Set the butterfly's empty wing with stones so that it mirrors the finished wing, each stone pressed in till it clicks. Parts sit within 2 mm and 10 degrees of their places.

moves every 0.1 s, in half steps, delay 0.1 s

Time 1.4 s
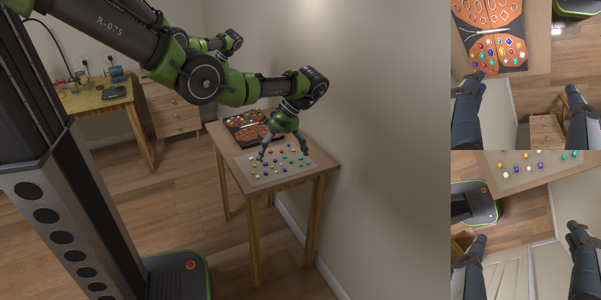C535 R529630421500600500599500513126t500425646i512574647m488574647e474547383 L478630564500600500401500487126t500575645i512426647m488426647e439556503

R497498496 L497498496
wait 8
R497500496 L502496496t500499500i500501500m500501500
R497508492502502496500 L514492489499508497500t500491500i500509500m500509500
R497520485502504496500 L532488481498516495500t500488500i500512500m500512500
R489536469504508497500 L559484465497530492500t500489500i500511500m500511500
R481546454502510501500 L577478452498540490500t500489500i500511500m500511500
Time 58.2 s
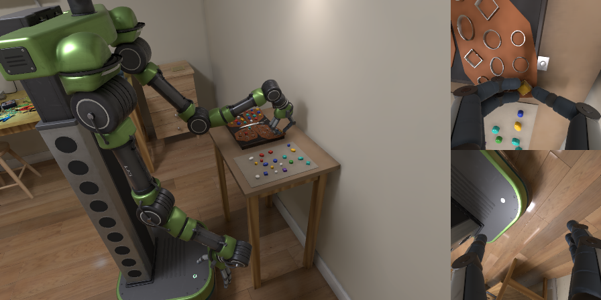C535 R458763401470595504580528447126t500425646i512574647m488574647e423660400 L546675521493600498594507534016t500517629i512484630m488484630e451645513

L497472501497500505500i500501500
L484466496497500510500i500501500
L471470491495500513500i500499500m500499500
L465482489495500513500t500501500i500499500
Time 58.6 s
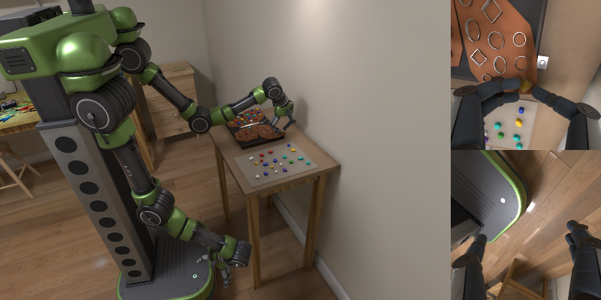C535 R458763401470595504580528447126t500425646i512574647m488574647e423660400 L545671521490599497594511534016t500517629i512484630m488484630e453643514

L469494491496500512500
L480506494
L490518497
L496522498
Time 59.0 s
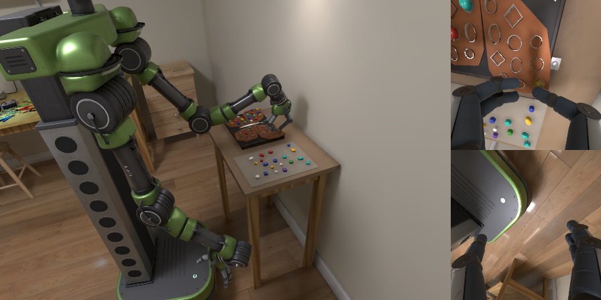C535 R458763401470595504580528447126t500425646i512574647m488574647e423660400 L540670520484599495593517533018t500518629i512483630m488483630e452644513

L500526500
L502526501t500501501
L504530502t500503503
L502528501t500505505
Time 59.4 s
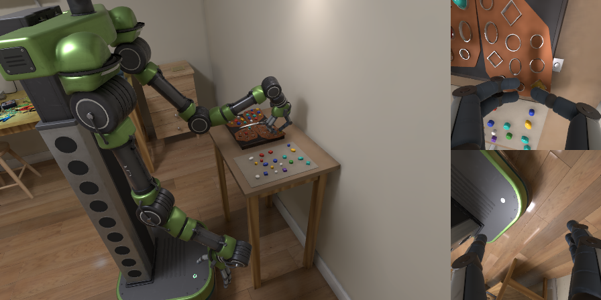C535 R458763401470595505580528447126t500425646i512574647m488574647e423660400 L541672520484599495593516533015t500515626i512483630m488483630e452644513

hold
L496524500t500509508
L494520499t500511509
L490500497t500513510
L488478496t500515511
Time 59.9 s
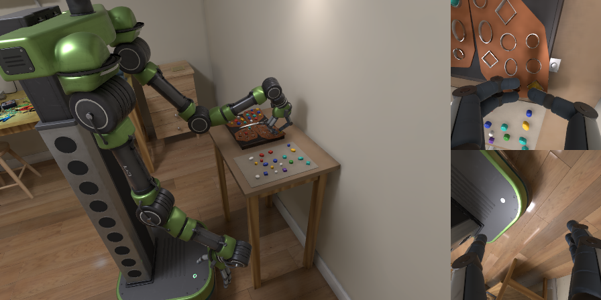C535 R458763401470595505580528447126t500425646i512574647m488574647e423660400 L542673520485599495593516534011t500511624i512483630m488483630e453644514

L496472503t500516510
L510474507t500514508
L519482512
L517490511t500500499
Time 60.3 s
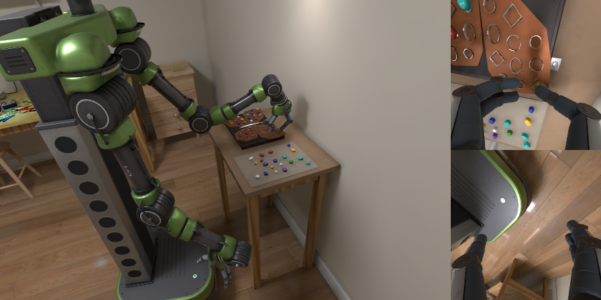C535 R458763401470595504580528447126t500425646i512574647m488574647e423660400 L542669520484599495593517533026t500526635i512483630m488483630e455642514

L510494507t500492495
Lt500491494
L501496503
hold
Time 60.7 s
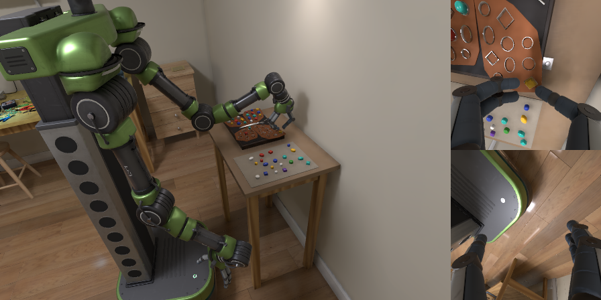C535 R458763401470595504580528447126t500425646i512574647m488574647e423660400 L544668521483598495593517533020t500520630i512483630m488483630e456641514

hold
hold
L503500486501498498500
L510500467500496496500
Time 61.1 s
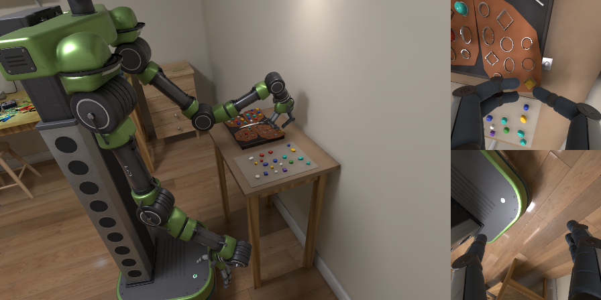C535 R458763401470595504580528447126t500425646i512574647m488574647e423660400 L544668522483598495593517533019t500518629i512483630m488483630e456641514

L521500441501496494500
L529500423502494492500
L535504406504494493500
L540510392504494493500
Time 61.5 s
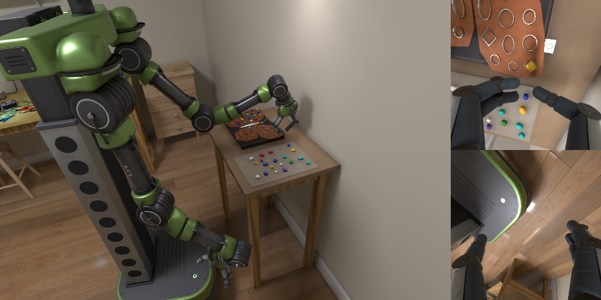C535 R458763401470595504580528447126t500425646i512574647m488574647e423660400 L549669510487599495592514537019t500518629i512483630m488483630e458640509

L544526385503494490500
L545538384503494490500
L544538385503494490500
L543524387503494490500
